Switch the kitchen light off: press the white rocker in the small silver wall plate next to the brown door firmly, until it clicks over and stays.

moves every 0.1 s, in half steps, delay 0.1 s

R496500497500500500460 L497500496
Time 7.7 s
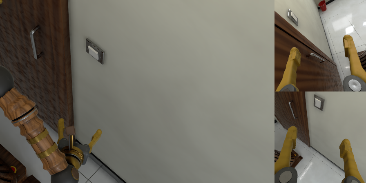C563 R485822376513551585597511478100e429758372 L402840485569549447432519429100e293777503

R497502508500502500460 L496498497
R494508527498506498460
R493516554498510498460
R492524578497514496460
R491530598497516496460e475516608
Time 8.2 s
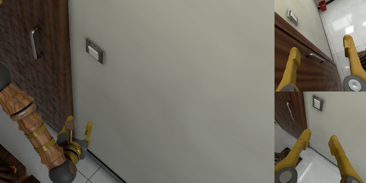C563 R485823380516551584596510475043e427758376 L402840484569549447432519429100e293777503

R491536610497516496471e468522617
R491538616499516496500e463530622
R490540620499518496500e460536620
R490540620499518496500e454540619
R492540620497518496500e451542608
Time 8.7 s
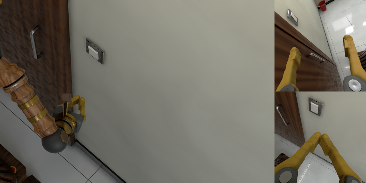C563 R484831405528552581593507464000e419760394 L402840485569549447432519429100e293777503

R494542618497516496500e449530580
R494544618497516496500e453516550
R496544619499516496500e464506525
R498542619499518496500e478504515
R499540615499518496500e492508515
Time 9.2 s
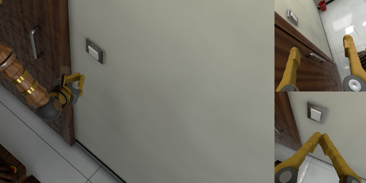C563 R483840427537553576589504454000e407762407 L401840485569549447432519429100e293777503

R501536609499518496500e504514519
R502532593499516496500e515518522
R502526575498514498500e521522523
R501518551e525520522
R500508528e526518518
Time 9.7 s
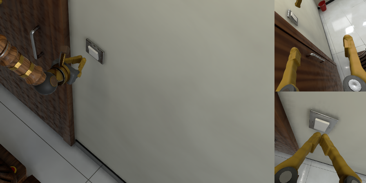C563 R484848448547553570583501444000e403762408 L402840485569549447432519429100e293777503

R499502510500502498500e526516516
R498498502e524516513
Re524516513
hold
R500502498
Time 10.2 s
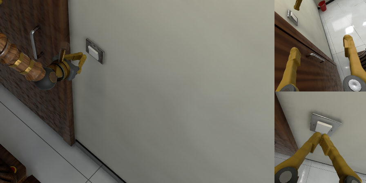C563 R484849452549553569581500442000e403762408 L401840485569549447432519429100e293777503

R511516508e550524517
R524532519e570534519
R532540531e577542525
R536536535e571546530
R530522532e557542528
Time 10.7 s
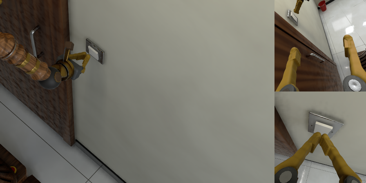C563 R488854456549553569581500442000e409764409 L402840485569549447432519429100e293777503

R521508525e543536524
R514502518
R510498513
hold
hold
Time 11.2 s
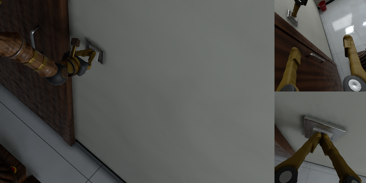C563 R492855460549553569581500442000e413767411 L401840484569549447432519429100e293777503

hold
R504500503
R493498489
R481496475
R471492464 L500498498
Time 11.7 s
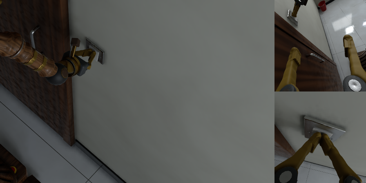C563 R492855460550553569581500442000e413767411 L401840485569549447432519429100e293777504

R464484455500500500540
R459476448500500500540
R455472444500500500540
R454470439500500500540
R454468439500500500540
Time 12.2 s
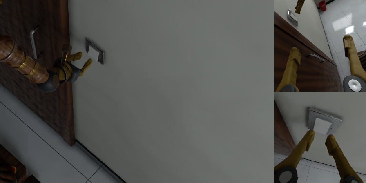C563 R485852451550553569581500442038e409763407 L402840485569549447432519429100e293777503

R459470446500498500540
R466476455500498500533
R478486471
R488492484500500502500
R495496493
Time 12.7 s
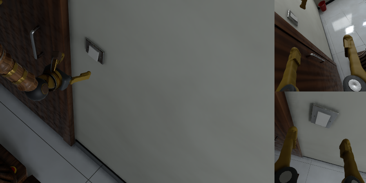C563 R478847442549552569581500442099e403757400 L402840484569549447432519429100e293777503

hold
hold
hold
hold
hold
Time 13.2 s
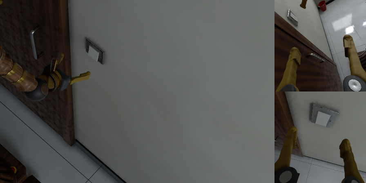C563 R478847442549553569581500442099e402757399 L402840484569549447432519429100e293777503

R497498494
hold
hold
R497498496
hold
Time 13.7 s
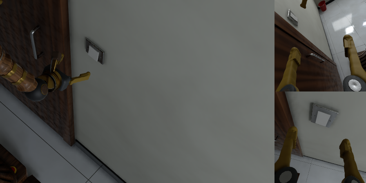C563 R478847441549553569581501442099e402756398 L402840484569549447432519429100e293777503

hold
hold
hold
hold
hold
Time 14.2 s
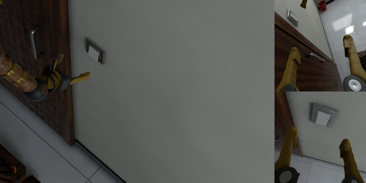C563 R478847441549553569581501442099e402756398 L402840485569549447432519429100e293777503

hold
hold
hold
hold
hold
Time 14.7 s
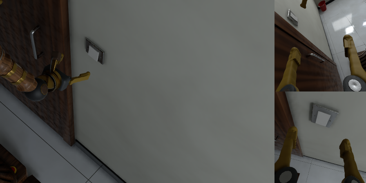C563 R478847441549553569581501442099e402756398 L402840485569549447432519429100e293777503

hold
hold
hold
hold
hold
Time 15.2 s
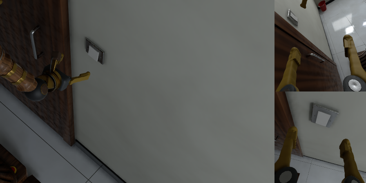C563 R478847441549553569581501442099e402756398 L402840485569549447432519429100e293777503

done
